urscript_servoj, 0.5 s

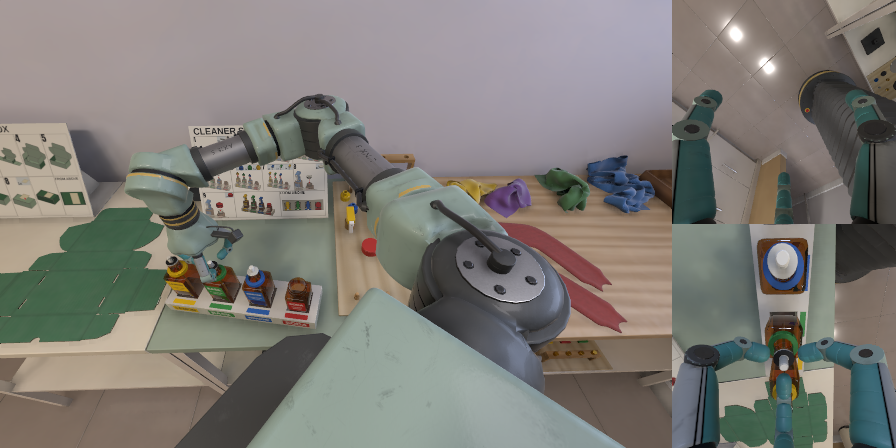R joints 87 34 -95 102 -125 102 126, 493 -153 163, -1 0 -100, 1 100 0, 34, tips 0 -25 132, 22 13 132, -21 12 132. L joints 135 85 -108 124 -127 142 -74, 304 430 348, 0 0 -100, 50 -87 0, 142, tips 0 82 147, 71 -41 147, -71 -41 147. Torso joints 425. Base. Head -52 47. Camera 74 -61 659, 41 -54 -74, -79 -61 0
servoj([1.5181, 0.6006, -1.6494, 1.7770, -2.1850, 1.7797, 2.2055]) # right
rq_move(194) # right
set_thumb([0.000, -0.025, 0.132]) # right
set_index([0.022, 0.013, 0.132]) # right
set_middle([-0.021, 0.012, 0.132]) # right
servoj([2.3508, 1.4907, -1.8842, 2.1662, -2.2126, 2.4747, -1.2892]) # left
rq_move(0) # left
set_thumb([0.000, 0.082, 0.147]) # left
set_index([0.071, -0.041, 0.147]) # left
set_middle([-0.071, -0.041, 0.147]) # left
set_torso([0.425])
set_base([0.000, 0.000, 0.0000])
set_head([-0.9089, 0.8263])

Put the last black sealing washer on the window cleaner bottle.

servoj([1.5659, 0.9165, -1.6544, 1.9861, -2.1719, 1.7998, 2.1198]) # right
set_thumb([0.000, -0.026, 0.132]) # right
set_index([0.022, 0.012, 0.132]) # right
set_middle([-0.022, 0.012, 0.132]) # right
servoj([2.3509, 1.4901, -1.8838, 2.1672, -2.2119, 2.4748, -1.2877]) # left
set_base([0.000, 0.000, 0.0003])
set_head([-0.9067, 0.8261])
